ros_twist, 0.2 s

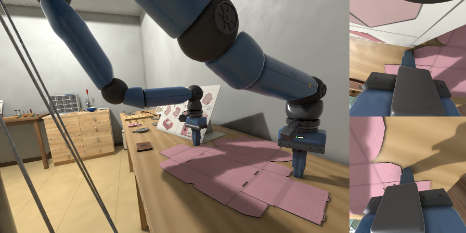R 644 -218 12, 0 0 -100, 35 -94 0, 0. L 541 140 12, 0 -1 -100, 19 -98 1, 0. Base. Camera 178 -442 264, 40 90 -18, 90 -42 -7

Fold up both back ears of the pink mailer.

right_twist: {linear: {x: -0.003, y: 0.006, z: 0.005}, angular: {x: 0.00, y: 0.00, z: 0.00}}
right_gripper: {position: 0.000}
left_twist: {linear: {x: 0.001, y: -0.005, z: 0.003}, angular: {x: 0.00, y: 0.00, z: 0.00}}
left_gripper: {position: 0.000}
cmd_vel: {linear: {x: 0.000, y: 0.000}, angular: {z: 0.00}}
